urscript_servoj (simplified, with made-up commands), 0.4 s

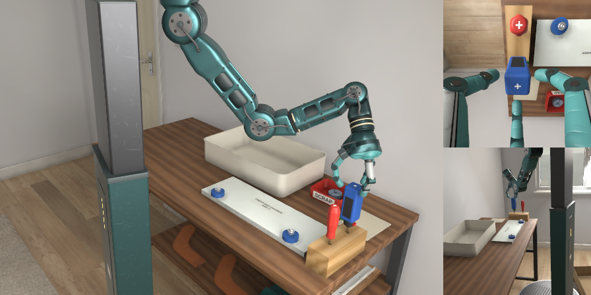R joints 34 34 85 -37 -100 -122, 482 -327 1010, 0 -1 -100, 25 97 -1, 63, tips 0 -40 152, 34 20 153, -34 20 153. Torso joints 783. Base. Camera -271 -1046 1548, 39 83 -41, 90 -43 1
servoj([0.5855, 0.5907, 1.4815, -0.6537, -1.7377, -2.1217])
rq_move(146)
set_thumb([0.000, -0.040, 0.152])
set_index([0.034, 0.020, 0.153])
set_middle([-0.034, 0.020, 0.153])
set_torso([0.783])
set_base([0.000, 0.000, 0.0000])

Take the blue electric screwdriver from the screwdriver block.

servoj([0.5866, 0.5512, 1.3773, -0.6390, -1.6247, -2.0361])
set_index([0.035, 0.020, 0.152])
set_middle([-0.035, 0.020, 0.153])
